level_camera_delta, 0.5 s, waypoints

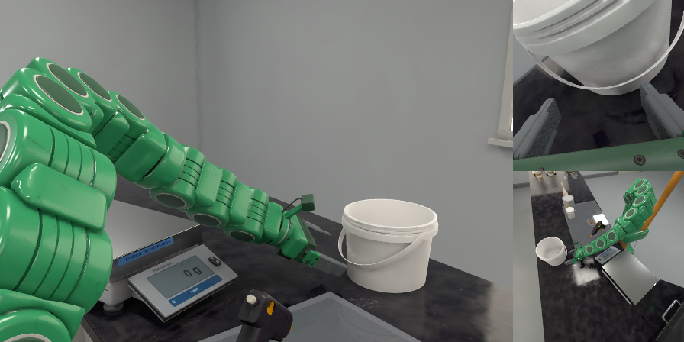R 152 414 972, 81 50 31, 19 28 -94, 94. Camera 464, 0 24 97, 100 0 0

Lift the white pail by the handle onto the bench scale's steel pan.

R516509508500500500500
